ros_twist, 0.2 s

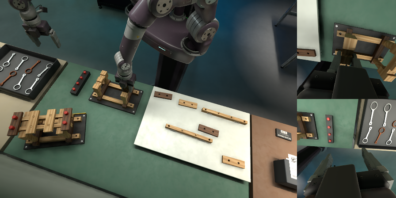R 510 -397 224, 0 0 -100, 64 -77 0, 94. L 367 26 94, -1 0 -100, 42 -91 0, 34. Base. Camera 650 388 819, -38 -28 -88, -67 74 5

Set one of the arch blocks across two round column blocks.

right_twist: {linear: {x: 0.000, y: 0.000, z: 0.000}, angular: {x: 0.00, y: 0.00, z: 0.00}}
right_gripper: {position: 0.094}
left_twist: {linear: {x: 0.000, y: 0.000, z: 0.000}, angular: {x: 0.00, y: 0.00, z: 0.00}}
left_gripper: {position: 0.042}
cmd_vel: {linear: {x: 0.000, y: 0.000}, angular: {z: 0.00}}
